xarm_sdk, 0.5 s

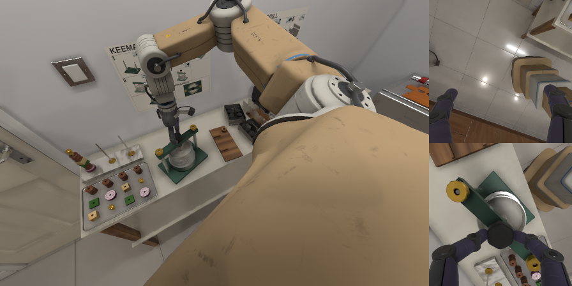R 406 -310 195, 0 0 -100, -57 82 0, 33, tips 0 -25 145, 0 25 146. L 346 418 345, 0 0 -100, 0 -100 0, 126, tips 0 75 146, 0 -74 147. Base. Head -56 52. Camera 57 -62 660, 34 -51 -79, -83 -56 0
right.set_servo_cartesian([406.1, -310.4, 195.3, 180.0, -0.1, -145.0])
right.set_gripper_position(225)
right.move_thumb(0.0, -25.2, 145.2)
right.move_index(0.0, 24.8, 145.9)
left.set_servo_cartesian([345.5, 417.8, 344.7, 179.9, 0.1, 0.0])
left.set_gripper_position(850)
left.move_thumb(0.0, 74.6, 146.0)
left.move_index(0.0, -74.1, 146.5)
base.move(0.0, 0.0, 0.0)
head.move(-56.2, 51.7)

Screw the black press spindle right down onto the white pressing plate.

right.set_servo_cartesian([406.5, -310.6, 195.8, 180.3, 0.1, -196.5])
right.set_gripper_position(124)
right.move_thumb(0.0, 2.2, 133.6)
right.move_index(0.0, -14.2, 126.9)
left.set_servo_cartesian([345.6, 418.1, 344.8, 180.0, 0.1, 0.0])
